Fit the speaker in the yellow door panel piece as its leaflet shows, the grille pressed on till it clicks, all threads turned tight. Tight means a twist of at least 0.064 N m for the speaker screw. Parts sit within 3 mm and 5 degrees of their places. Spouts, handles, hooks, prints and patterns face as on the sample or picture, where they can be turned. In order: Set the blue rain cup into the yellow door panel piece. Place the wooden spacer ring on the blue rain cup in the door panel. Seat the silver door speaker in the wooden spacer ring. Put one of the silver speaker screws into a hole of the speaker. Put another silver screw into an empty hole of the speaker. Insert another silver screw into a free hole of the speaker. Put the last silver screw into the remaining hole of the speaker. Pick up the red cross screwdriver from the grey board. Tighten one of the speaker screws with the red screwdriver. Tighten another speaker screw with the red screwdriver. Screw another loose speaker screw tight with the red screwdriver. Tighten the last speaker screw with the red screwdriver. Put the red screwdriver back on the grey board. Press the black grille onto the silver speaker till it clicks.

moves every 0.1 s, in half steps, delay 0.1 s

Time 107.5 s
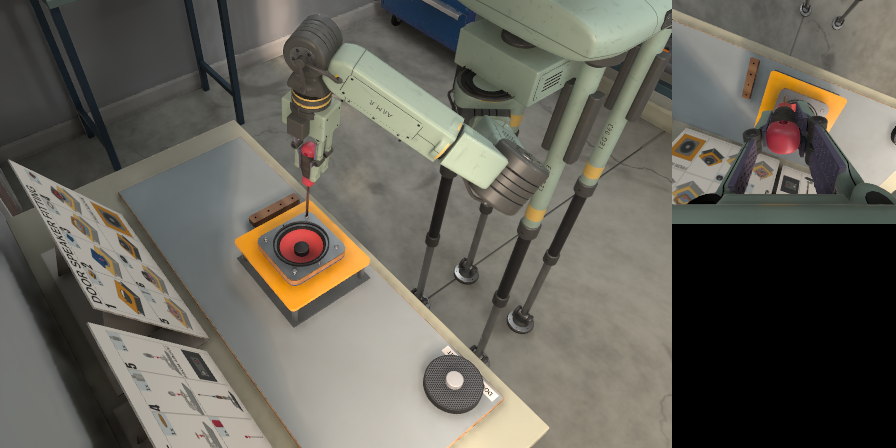C549 R486669437495600507577509437029e565652409

R499506502492618503500e492496503
R498506499496574502500
R500506500499530502500
hold
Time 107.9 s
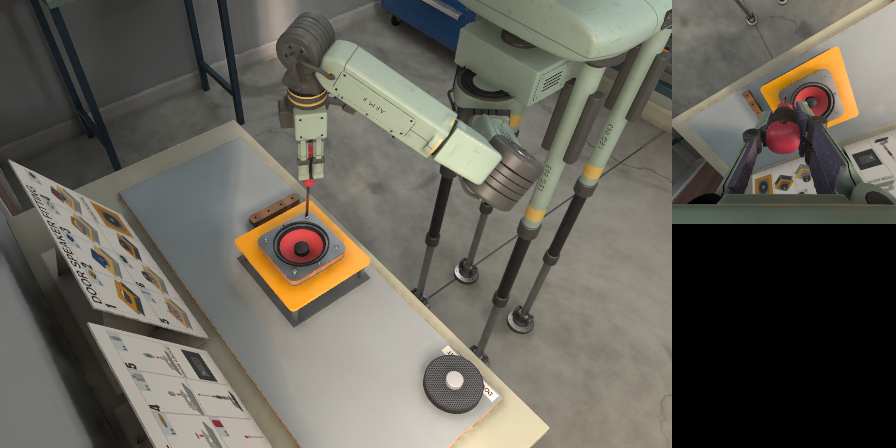C549 R485669437498600505513505401029e563650410

hold
R497496500503460500500
R498488499505418497500e527460518
R500486500507390498500e538448523
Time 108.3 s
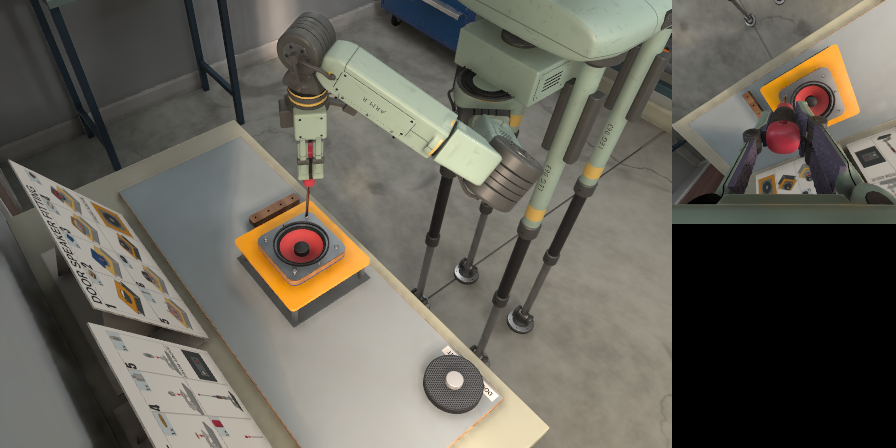C549 R485669437498600505520505402029e563650410

R502492501507380498500e544450525
R502498501508380499500e532474512
R500500500510374498500e518498500
R500500500510376498500e514504496
